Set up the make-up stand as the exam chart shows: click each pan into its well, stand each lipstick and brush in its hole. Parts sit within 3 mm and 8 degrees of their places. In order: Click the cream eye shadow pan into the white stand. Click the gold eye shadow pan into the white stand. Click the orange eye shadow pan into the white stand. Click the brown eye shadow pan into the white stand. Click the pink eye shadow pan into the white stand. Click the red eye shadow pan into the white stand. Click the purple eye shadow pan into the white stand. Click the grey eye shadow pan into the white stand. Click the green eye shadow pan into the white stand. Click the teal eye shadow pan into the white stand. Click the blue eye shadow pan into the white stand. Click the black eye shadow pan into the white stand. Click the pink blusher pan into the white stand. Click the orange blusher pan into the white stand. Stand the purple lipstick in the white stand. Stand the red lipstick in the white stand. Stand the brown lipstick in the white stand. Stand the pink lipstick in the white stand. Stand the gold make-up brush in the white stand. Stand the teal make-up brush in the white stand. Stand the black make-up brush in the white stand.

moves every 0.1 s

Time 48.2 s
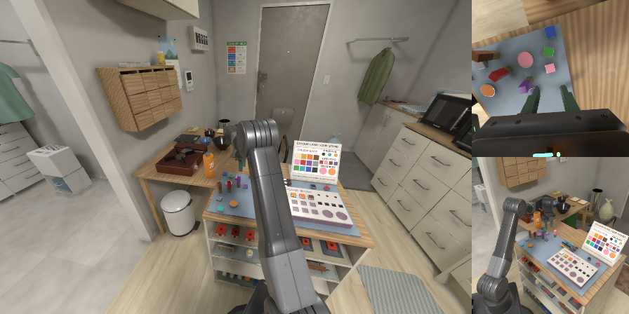C532 R509637436500600499534500594042e515546348

R478528510501485501500
R487531506501489500500
R494526502500494500500
R498516500
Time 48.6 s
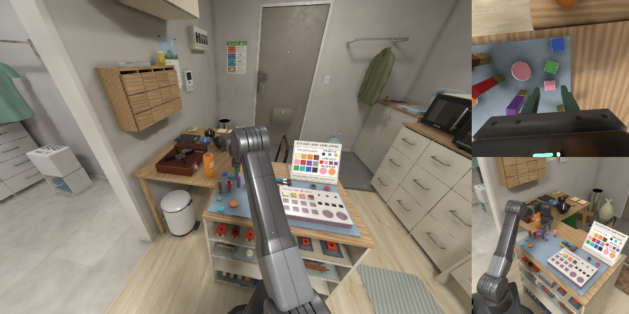C532 R504649439500600500520500598042e511553353

R500506499
hold
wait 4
R501498499
hold
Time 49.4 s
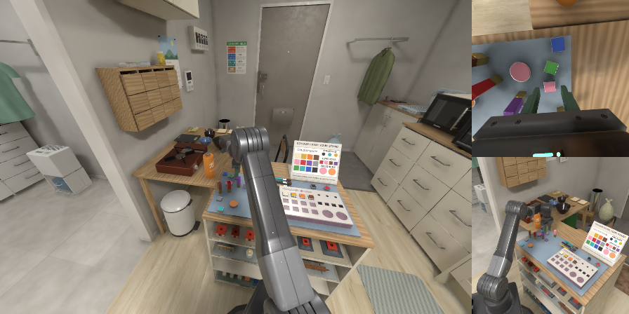C532 R504649439500600500520500598042e511554354

hold
hold
R500504497500499500500
R500509497
R500510498
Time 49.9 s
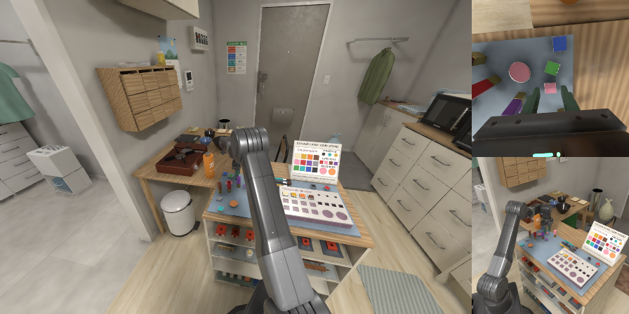C532 R504652438500600500519500598042e511554354

R500509498
R500507498
R500504499
R500501499
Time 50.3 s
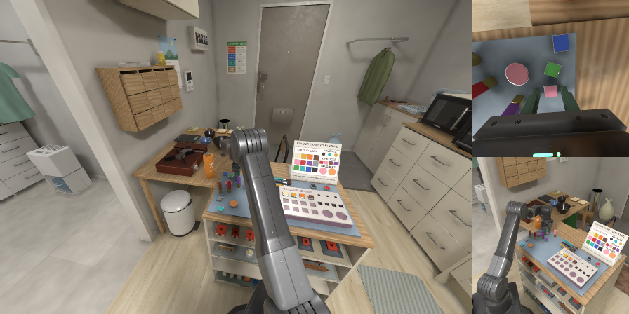C532 R504655438500600500519500598042e511556355

hold
R500499499501499500460
R500499499501499500460
R500499499500500500460
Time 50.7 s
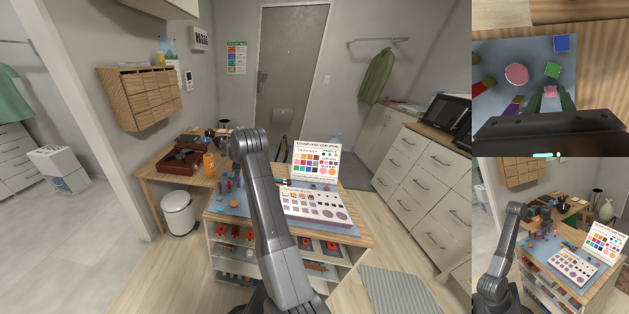C532 R504655438500600500519500598033e511555355

R500498499500500500467
hold
hold
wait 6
R500494499
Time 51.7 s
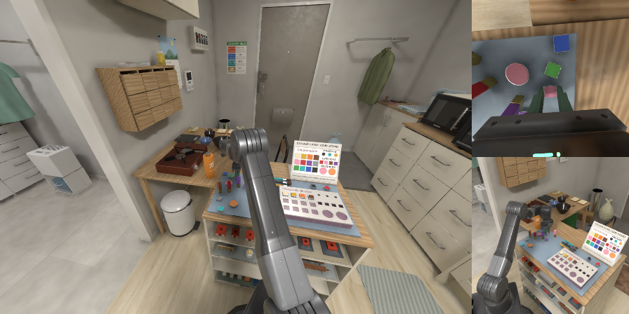C532 R504655438500600500519500598025e510555355

R502488498
R508480492
R516477485
R526477477500501500500
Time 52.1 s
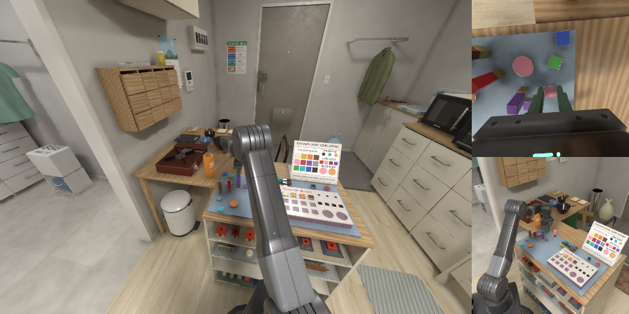C532 R507648435500600500519500598025e513550351

R534482470
R538486466
R539490465
R539493465
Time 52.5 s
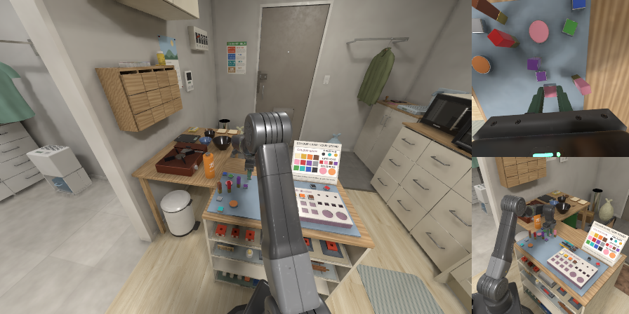C532 R522642422500600500519500598025e521538341

R539494465
R539495465
R540495465
R540495465
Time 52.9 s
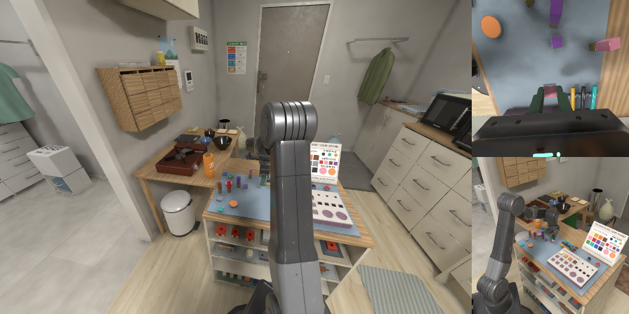C532 R537640409500600500519500598025e529530331

R539496465
R539498465
R538500466500501500500
R532504471
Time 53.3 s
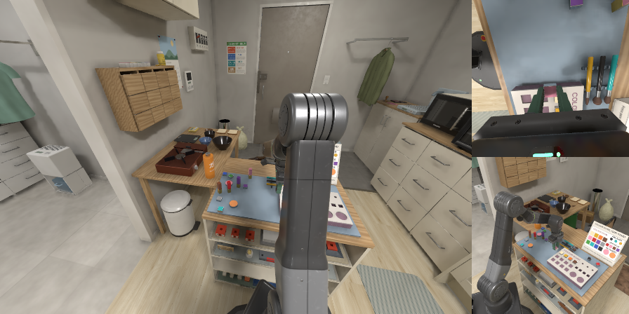C532 R556640393499600500520500598025e536525321

R524507478
R514509487
R506509494
hold
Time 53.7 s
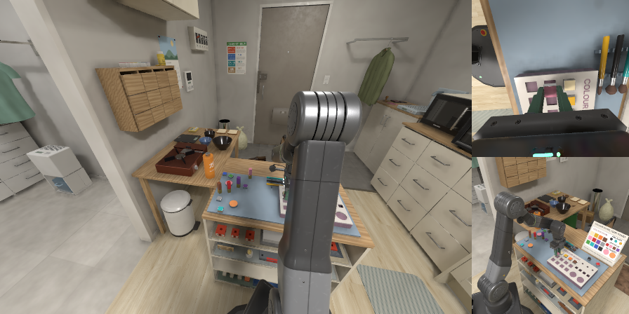C532 R563643387500600500520500598025e539524320

R500501499
hold
hold
R500503499
R500507499500500499500
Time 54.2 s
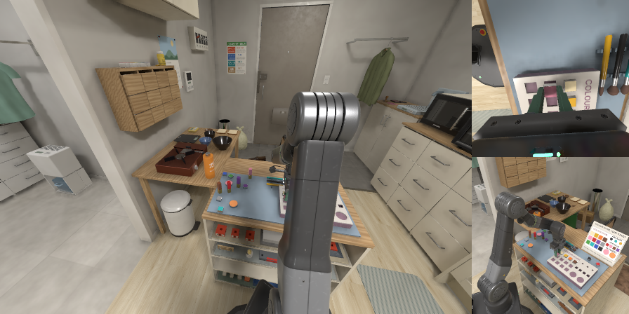C532 R563645386500600500520500598025e539525321

R500508499
R500508499500500500500
R500508499
R500507499
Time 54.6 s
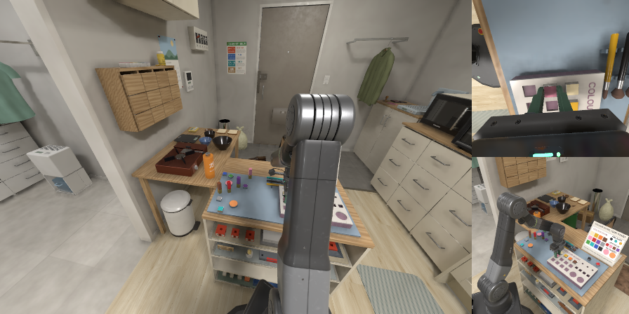C532 R563648387500600500520500598025e539526323

R500507499
R500509499
R500509499
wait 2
R500503499
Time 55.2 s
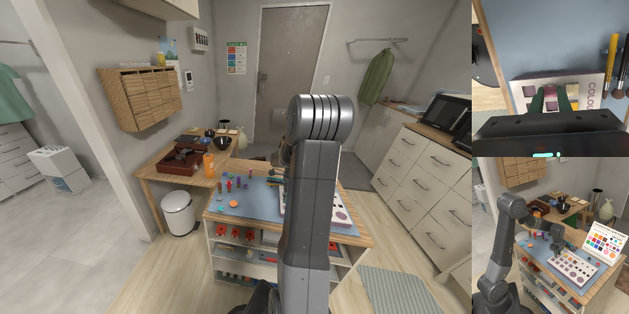C532 R563648387500600501520499598025e539526324

R500497499
R500496499
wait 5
R500497499
hold
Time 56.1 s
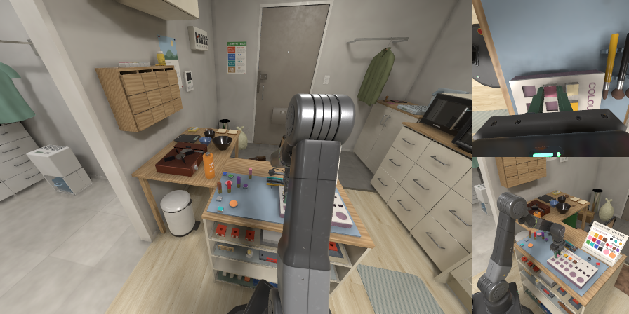C532 R563648386500600500520500598025e539526323

R500498499
hold
hold
R500498499500500500510
R500498499500500500506
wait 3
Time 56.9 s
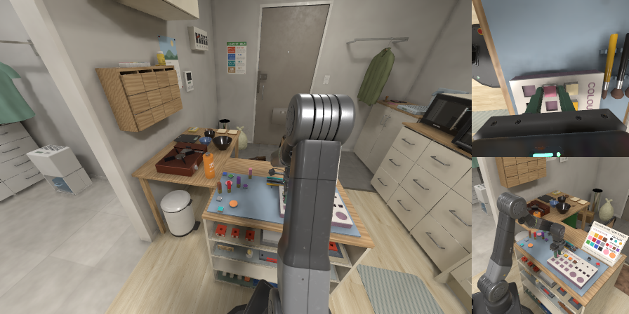C532 R563648387500600500520500598031e539526323

hold
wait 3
R500494499
R503488500
R512487504500502500500
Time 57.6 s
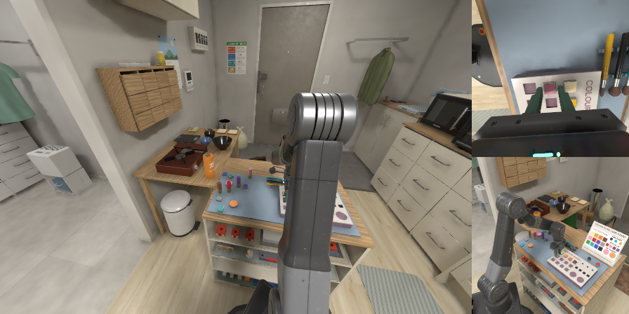C532 R564645387500600500520500598031e539525322

R524489509500506500500
R536493514500511500500
R545495518500516500511
R549498520500518500500
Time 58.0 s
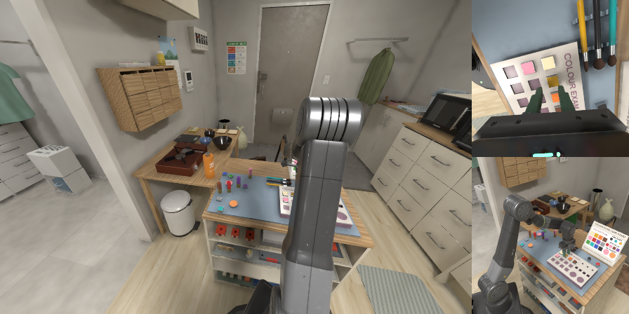C532 R580642394500600500538500592035e545528326

R550499521500519500500
R550500521500519499500
R551500521500519499500
R550501520500519500500
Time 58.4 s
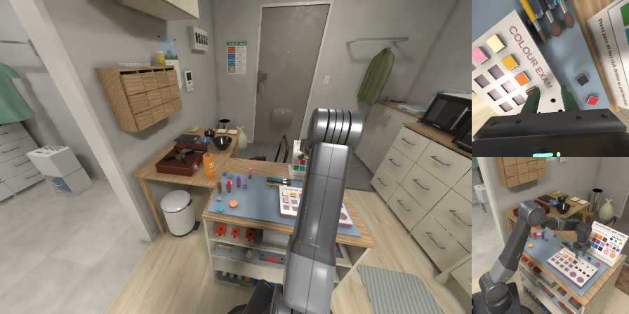C532 R602643403500600499563501578042e557536335

R550502520501519500500
R550503520501519499500
R548504520500518499500
R541508517500514500500
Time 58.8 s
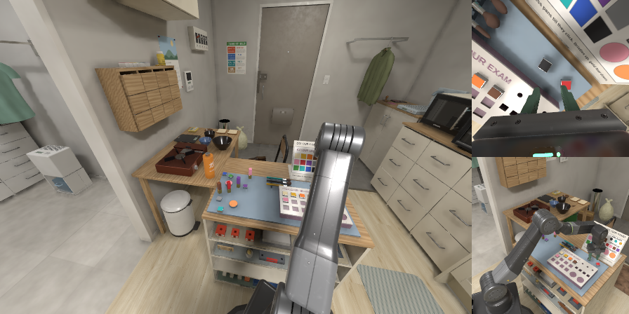C532 R622645412500600499581501558042e569548344

R532511513501511500500
R519511507501506499500
R508510503
hold
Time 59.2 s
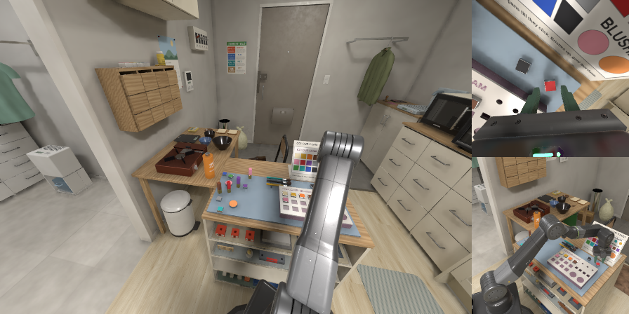C532 R630650415500600500585500552042e575556348

R500501500500500500500
hold
hold
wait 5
R499504499
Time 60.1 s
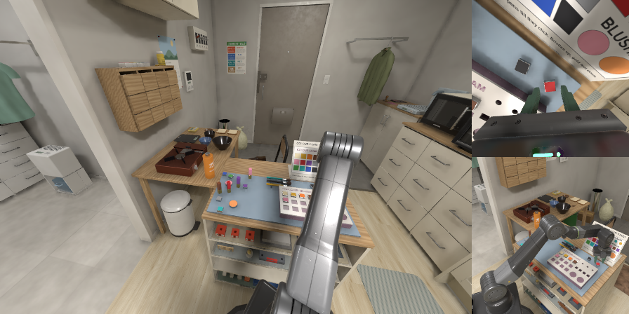C532 R630650415500600500585500552042e575556348

R498509499500499500500
R498511499
R499509499
R500507499
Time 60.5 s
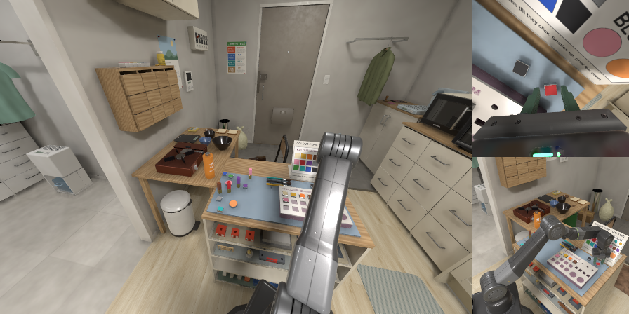C532 R629654415500600500585500553042e575558349

R500504499
hold
hold
R500499499501500500460
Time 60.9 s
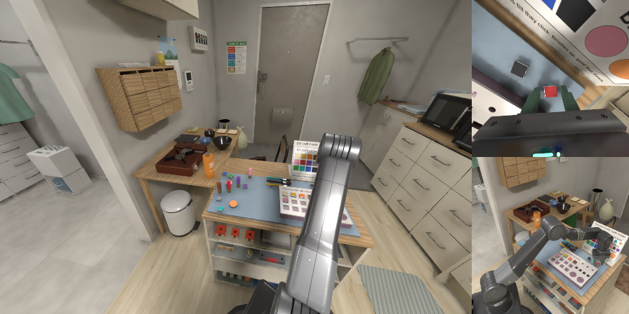C532 R629655415500600500585500553042e575558350

R500499499501500500460
R500499499500500500460
hold
R499500499500500500475
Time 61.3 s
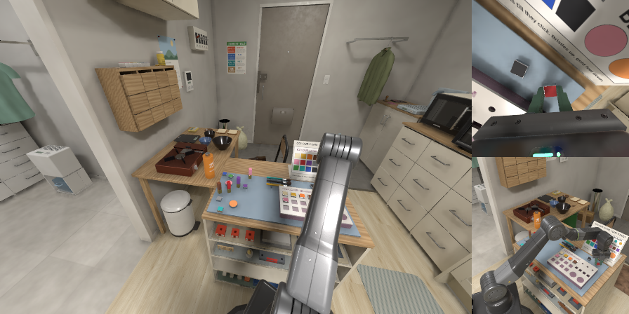C532 R629655415500600500585500553025e575558349

hold
hold
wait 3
R500495500
R498489499
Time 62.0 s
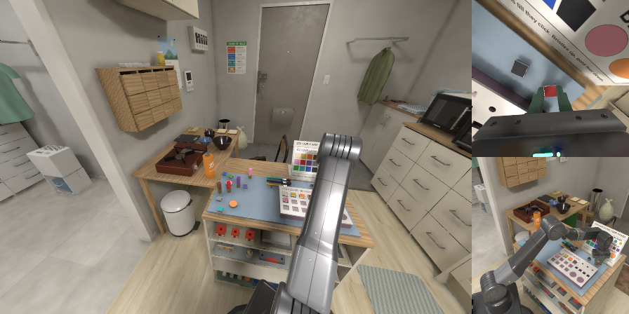C532 R629655415500600500585500553025e575558349

R492481495500503500500
R483476490500506500500
R472476484500511500500
R463481479500515500500
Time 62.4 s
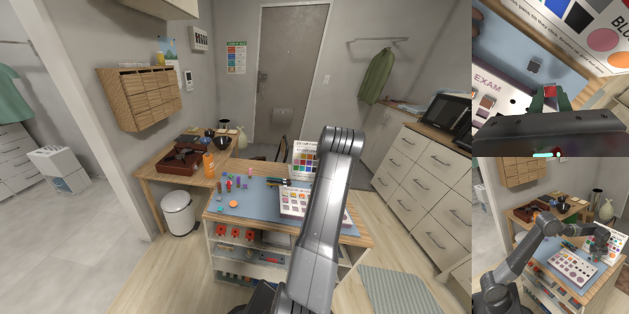C532 R624647412500600500588500547025e570549344

R457486476500517500500
R456489475499518500500
R455492475499518500500
R455494475500517500500
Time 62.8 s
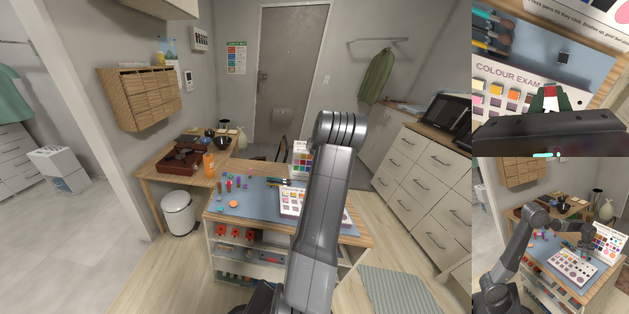C532 R606642402501600500597499523025e559536334

R455495475500517501500
R456495475500518501500
R456498475500517500500
R458500476500516500500
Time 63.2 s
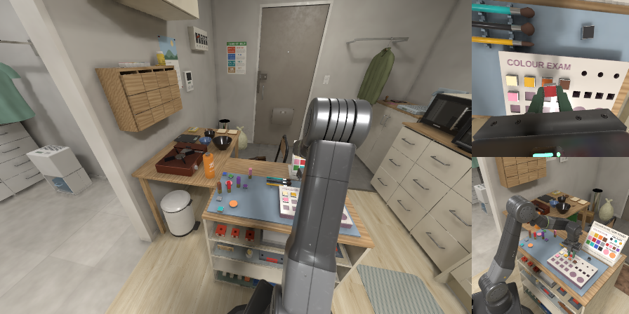C532 R585640391501600500600499494025e548527324

R465503480500513501500
R473506485500509501500
R484509491
R494509496
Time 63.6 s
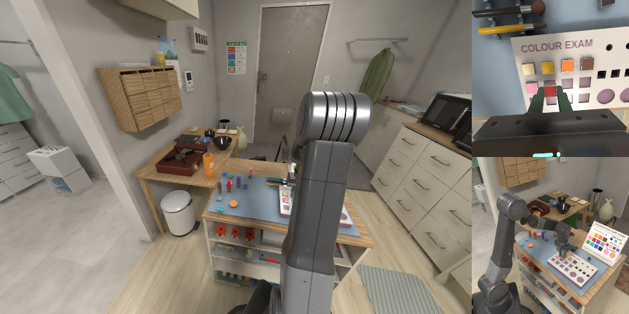C532 R573642385500600500598500480025e543524320

R499506498
R500502499500500500500
R500499499
hold
R500500499
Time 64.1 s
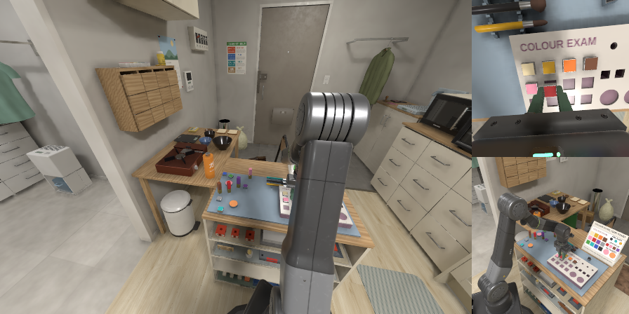C532 R573644384500600500598500480025e543525321

R500503499
R501506500500501500500
R501507500
R500507499
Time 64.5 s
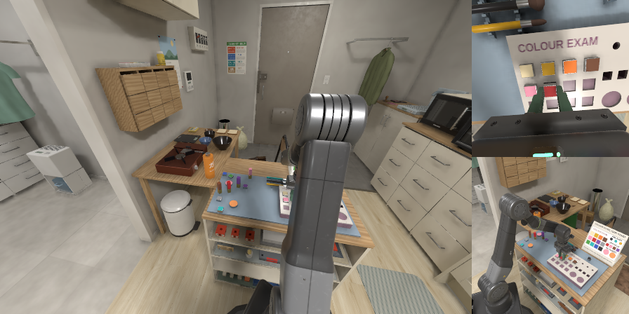C532 R573646384500600500598500479025e543526322

R500507499
R500507499
R500507499
R500509499
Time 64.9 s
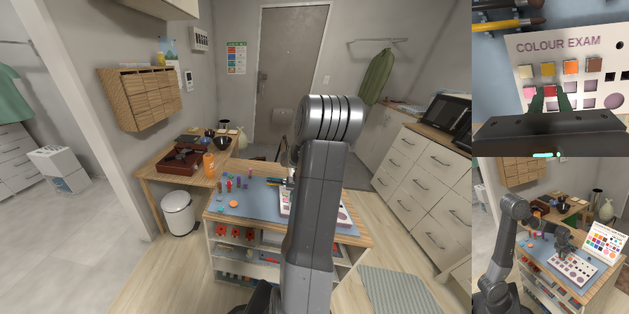C532 R573648385500600500598500479025e544526324

R500509499
R500509499
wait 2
R500503499
R499497499
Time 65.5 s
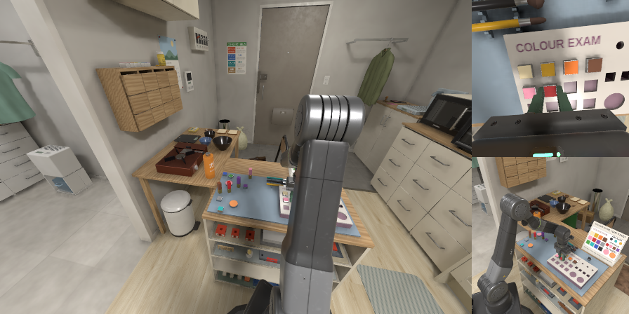C532 R573648385500600500598500479025e544526324

R499496499
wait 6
R500497499
hold
hold
R499498499500500500510
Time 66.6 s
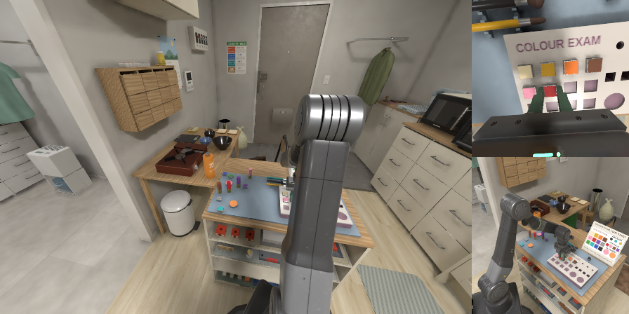C532 R573648384500600500598500479025e544526323

R499498499500500500506
hold
hold
R500499499
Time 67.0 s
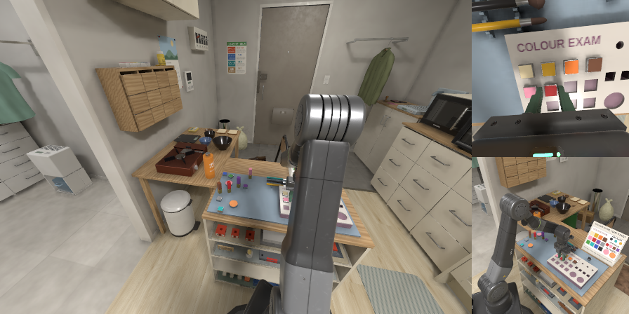C532 R573648384500600500598500479031e543526323

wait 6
R501500499
hold
hold
hold
